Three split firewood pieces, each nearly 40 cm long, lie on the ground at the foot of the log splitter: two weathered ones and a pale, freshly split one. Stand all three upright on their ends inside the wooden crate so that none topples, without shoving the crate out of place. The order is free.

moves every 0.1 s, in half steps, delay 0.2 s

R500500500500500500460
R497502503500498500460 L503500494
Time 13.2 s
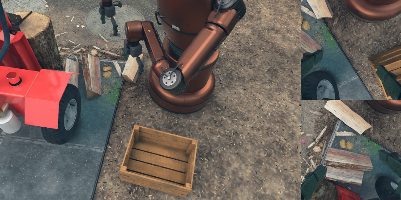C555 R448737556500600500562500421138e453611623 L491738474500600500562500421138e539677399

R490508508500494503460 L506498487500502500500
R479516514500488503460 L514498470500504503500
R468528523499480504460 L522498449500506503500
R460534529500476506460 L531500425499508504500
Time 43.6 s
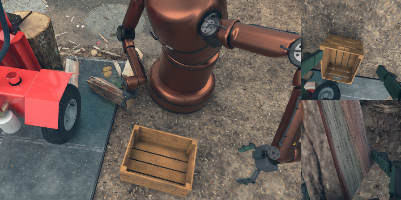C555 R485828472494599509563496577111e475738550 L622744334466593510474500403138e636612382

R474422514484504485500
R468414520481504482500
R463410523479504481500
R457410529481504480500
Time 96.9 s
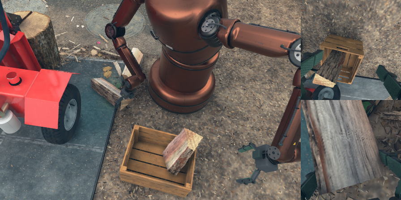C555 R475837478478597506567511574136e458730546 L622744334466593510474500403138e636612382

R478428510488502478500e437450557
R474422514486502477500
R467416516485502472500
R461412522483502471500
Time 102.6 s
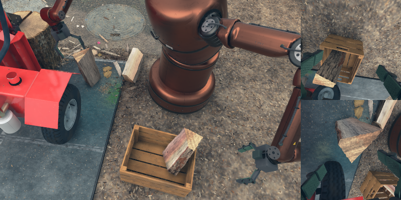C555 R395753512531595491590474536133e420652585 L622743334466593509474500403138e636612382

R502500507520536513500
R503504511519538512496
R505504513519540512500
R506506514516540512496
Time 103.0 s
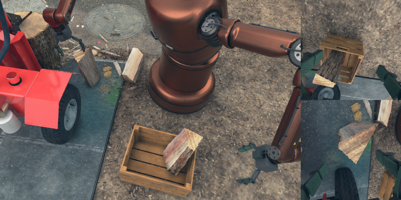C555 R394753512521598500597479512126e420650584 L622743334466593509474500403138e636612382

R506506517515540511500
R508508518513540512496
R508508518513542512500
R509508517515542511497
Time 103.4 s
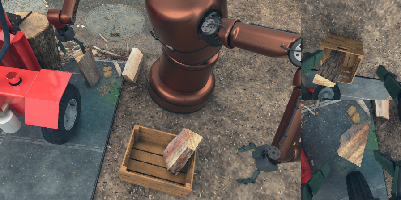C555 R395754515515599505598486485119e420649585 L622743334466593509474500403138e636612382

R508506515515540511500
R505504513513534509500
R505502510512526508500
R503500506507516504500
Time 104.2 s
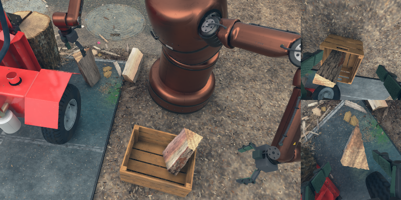C555 R397755519508599515587500451114e420651585 L622744334466593510474500403138e636612382

R501508501497500503492
R503518503492500506500
R507538507483498509500
R510550507478498512500
R513558506478498512500
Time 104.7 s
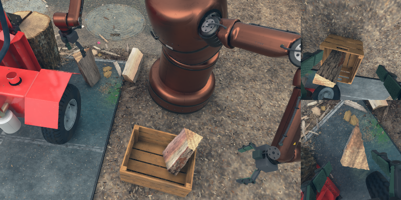C555 R397757519507599513587500451106e421651585 L622744334466593510474500403138e636612382

R510556504482500508500
R503554503
R500550500496500502500e497522492
R500540500
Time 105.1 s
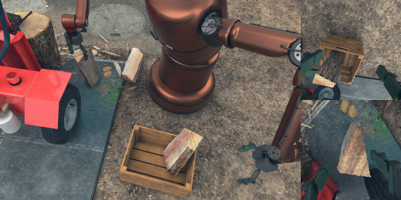C555 R399766520500600501588500452106e424652591 L622744334466593510474500403138e636612382

R499528499
R500514500
hold
R500502500
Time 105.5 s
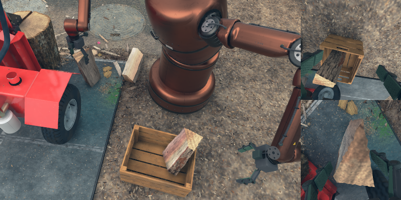C555 R399774520500600499588500452106e423656589 L622744334466593510474500403138e636612382

R500500500
hold
hold
hold
R500498500500500500460
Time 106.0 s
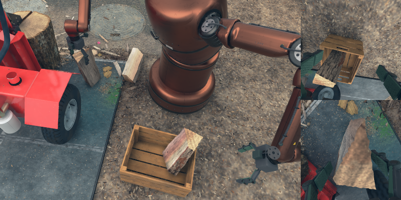C555 R399775520500600499588500452106e423657589 L622744334466593509474500403138e636612382

R500498500500500500460
R500498500500500500460
R500500500500500500460
R500500500500500500460
R500500500500500500460
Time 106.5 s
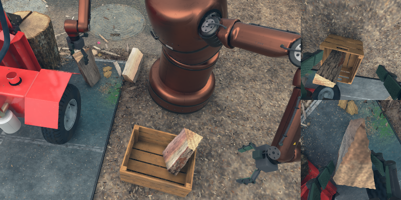C555 R399775520500600499588500452092e423656589 L622744334466593509474500403138e636612382

R500500500500500500490
R500500500500500500490
R500500500500500500490
hold
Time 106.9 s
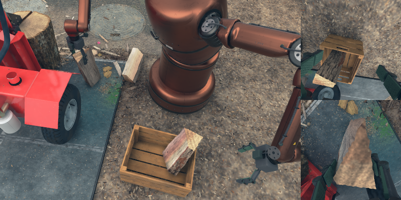C555 R399775520500600499588500452079e423656589 L622743334466593509474500403138e636612382

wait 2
R500496500
R500490500
R500478500
R501464499
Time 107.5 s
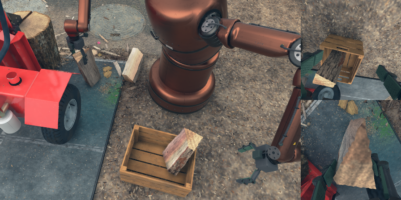C555 R399775520500600499588500452078e423656589 L622744334466593510474500403138e636612382

R507448495
R512440492
R519436491
R522446490
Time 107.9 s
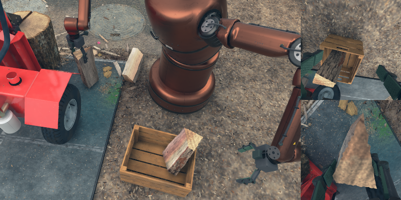C555 R400770520499600499588500452078e423654590 L622743334466593509474500403138e636612382

R518458492
R513474495
R506482497
hold
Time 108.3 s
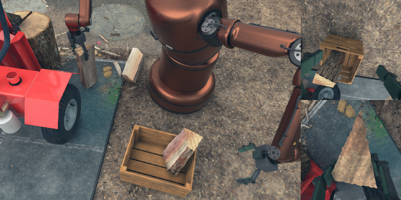C555 R403763518500600500588500452078e424650592 L622743334466593509474500403138e636612382

hold
hold
hold
R505488494
R512488490
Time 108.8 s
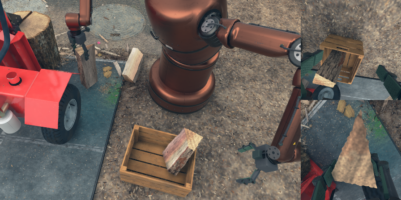C555 R404763518499600499588500452078e424649592 L622743334466593509474500403138e636612382

R525486479500496497500
R535484470
R550484457499494499500
R564484445499494499500
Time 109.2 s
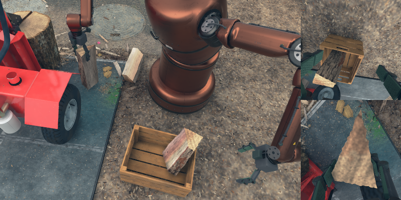C555 R406762516500600500588500453078e424650591 L622743334466593509474500403138e636612382

R575484436499492499500
R579482431500492494500e482536457
R579478428497492497500e484538450
R579476426497490497500e482536446
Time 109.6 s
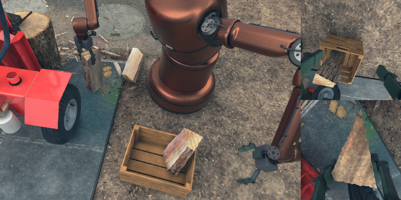C555 R418761506499600500590501456078e422655587 L622743334466594509474500403138e636612382

R579472423497488497500e482536440
R575468417497488497500e483538427
R574464410496488499500e482536422
R571460408493486499500e486532414
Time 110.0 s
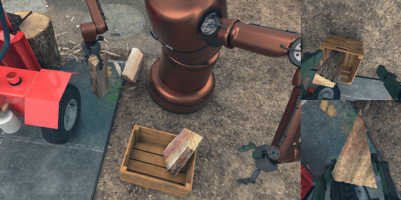C555 R431759492500600501592501462078e418663577 L622743334466594509474500403138e636612382

R569458409494486497500e488528413
R567454409494484497500e490522407
R564450406493484499500e493518407
R564446406490484499500e497512405
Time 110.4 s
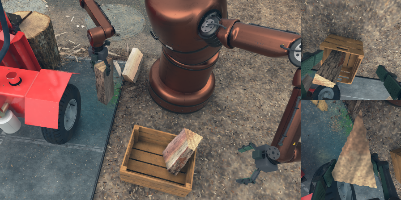C555 R444753476500600499595500469078e415670562 L622744334466594510474500403138e636612382

R564444409490486499500e499508407
R564440412490486499500e501502407
R561434412487486502500e504496409
R561428415486486501500e507488415
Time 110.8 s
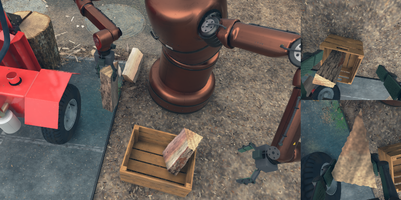C555 R455745459499600495598499479078e415674544 L622744334466594509474500403138e636612382

R559422418484486499500e508482420
R559420421483486498500e509480425
R556420421482486499500e512480427
R559422421480486501500e515478427
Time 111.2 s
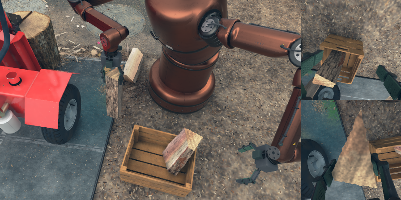C555 R466734444499599488599499488078e416673527 L622744334466593510474500403138e636612382

R561424421479486500500e519480428
R566430419477486498500e522484428
R571440419477486498500e526492429
R575448417477486498500e532496429
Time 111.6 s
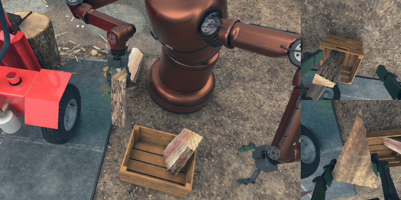C555 R477723429500597478600499496078e419670513 L622744333466593510474500403138e636612382

R580458418476484497500e537502433
R583464418474484496500e538508437
R584470420474484496500e541512440
R585474418474486496500e544514440
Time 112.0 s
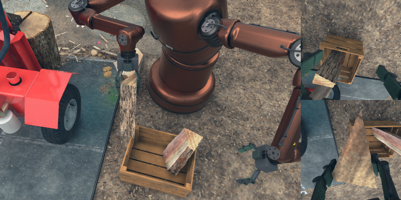C555 R490715414503594466600499506078e425669499 L622744333466593510474500403138e636612382

R585476415476486494500e548512441
R581480414476488494500e551512444
R577482410477490495500e554512444
R574484410480492495500e558512445
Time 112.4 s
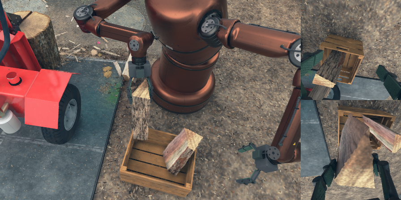C555 R506713398508589455599498515078e433671487 L622744333466593510474500403138e636612382

R568488416483494495500e557510449
R560492425486494495500e553508457
R549490437487496496500e544504464
R539488452488496495500e534504474
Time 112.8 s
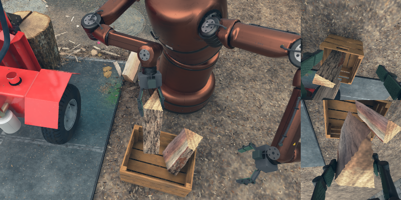C555 R519713382512584447598499519078e444673477 L622744333466593510474500403138e636612382

R527488468e523504483
R518488481493498496500e514504491
Re506502497
R501488499
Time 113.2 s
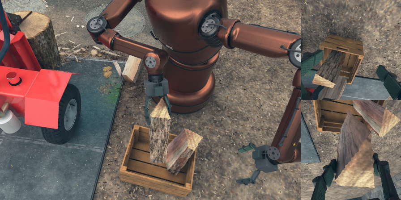C555 R525713373514581444598498521078e451673471 L622744333466593510474500403138e636612382

hold
hold
R500488503496500499500
hold
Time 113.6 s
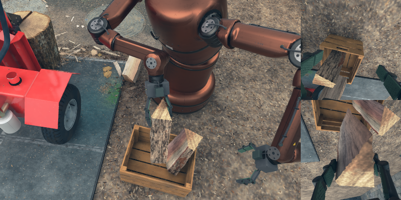C555 R526713372514581443598498522078e452673470 L622744333466593510474500403138e636612382

hold
hold
R499490504
R497488506
hold
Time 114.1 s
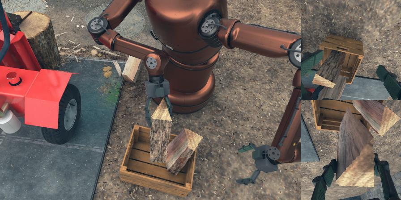C555 R526713372514581443598499522078e452673470 L622744333466593510474500403138e636612382

hold
R500488506
hold
hold
hold
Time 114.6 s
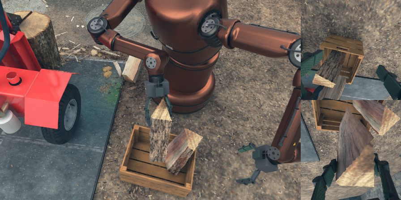C555 R526713372514581443598499522078e452673470 L622744333466593510474500403138e636612382

R500494506
R499502507
R498516514500500497500
R497526519504500498500
R498534520506500500500
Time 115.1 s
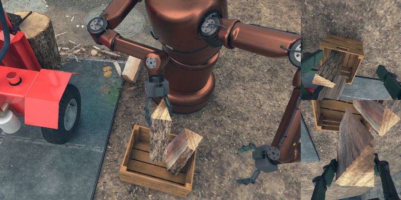C555 R526713372514581442598499522078e452674471 L622744333466593510474500403138e636612382

R497542519504502498500
R498554514501502499500e503528511
R498568511e505534513
R499580507e510540512
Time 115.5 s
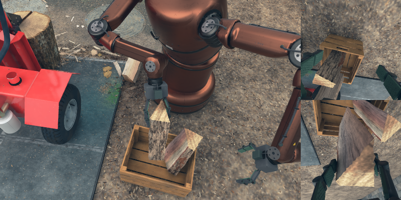C555 R525721375513583445598498521078e452678472 L622744333466593510474500403138e636612382

R502588504e515548516
R503590503497498497500e518552516
R503584503e518548516
R503578506e518544516
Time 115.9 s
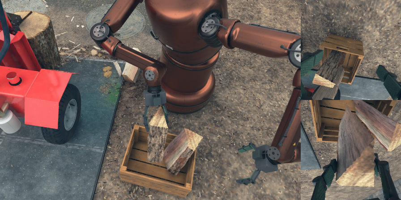C555 R525737376513583446598498521078e453686475 L622744333466593510474500403138e636612382

R503574506e519540515
R500570506e520538513
R500566506e519534509
R502556507e517528508
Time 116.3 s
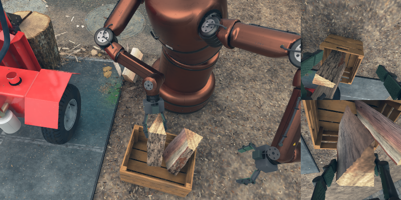C555 R525754376513582445598498521078e457694478 L622744333466593510474500403138e636612382

R503544506e514524505
R503530506e513518504
R499524504e510516504
R499520501e510512501
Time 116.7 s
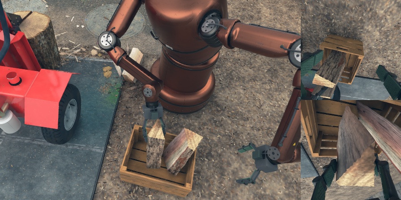C555 R526766376513583445598498521078e460700480 L622744333466593510474500403138e636612382

R503518494e515508495
R506522481e525506485
R510524468e537504474
R511524458e544500467
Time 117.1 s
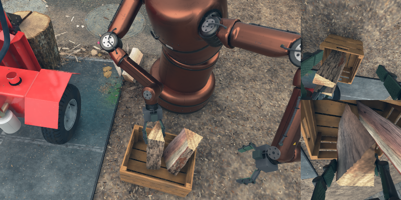C555 R526770375514582444598498521078e462702481 L622743334466593509474500403138e636612382

R511522456e549496464
R511522456e551494465
R512520457e552494466
R511520458e555494469
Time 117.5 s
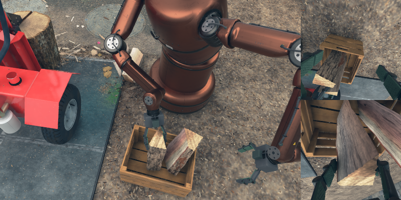C555 R528772367514582444598499522078e469701475 L622744334466593510474500403138e636612382

R511520458e558496469
R511520458e562494470
R511520458e568494470
R512518460e572490471
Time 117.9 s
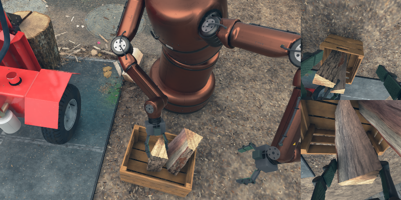C555 R530775357514582445598499522078e479698470 L622744334466593510474500403138e636612382

R511516461e575494477
R507516466e562500483
R502516477e545504489
R502514489e527508495
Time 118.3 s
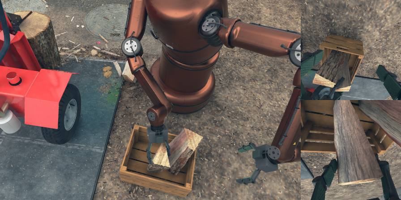C555 R532777350512584447598500522079e493694464 L622744334466593509474500403138e636612382

Re514510499
Re504512501
Re501512501 L500498500
Re497510500
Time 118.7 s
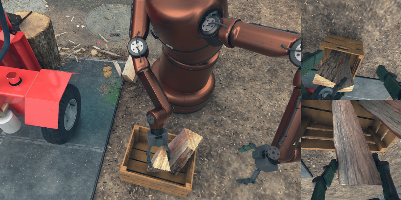C555 R532777346513583446598499522079e499693463 L622744334466593510474500403138e636612381

Re500508500
Re497508500
Re503508500
Re503510500
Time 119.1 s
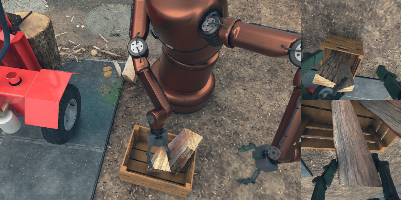C555 R532778346513583445598499522079e499693463 L622744334466593509474500403138e636612381

Re503510500
Re503510500
Re499512501
R498510511e487516502
R492510517e471518506
R488510522e461520507
